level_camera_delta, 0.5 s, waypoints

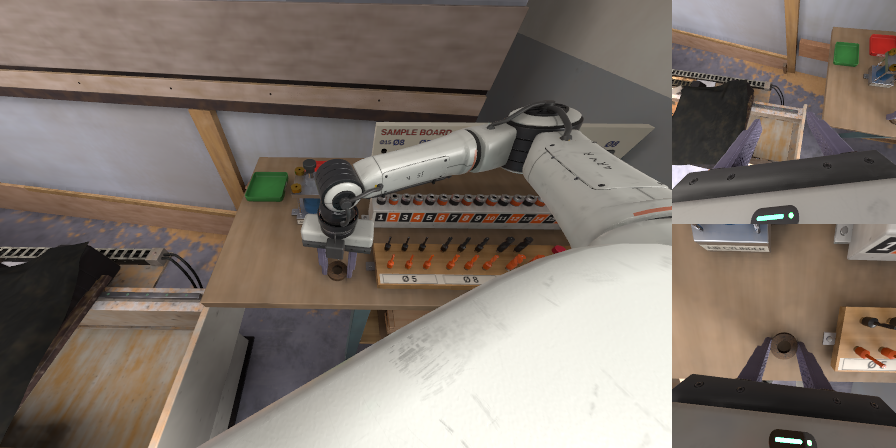R 3 477 258, 0 100 0, 99 0 -14, 47. L -447 165 125, -14 87 48, 96 -1 29, 85. Base. Head -26 50. Camera 489, 0 77 64, 100 0 0

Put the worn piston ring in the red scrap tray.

R500459500500500500490 B500500500
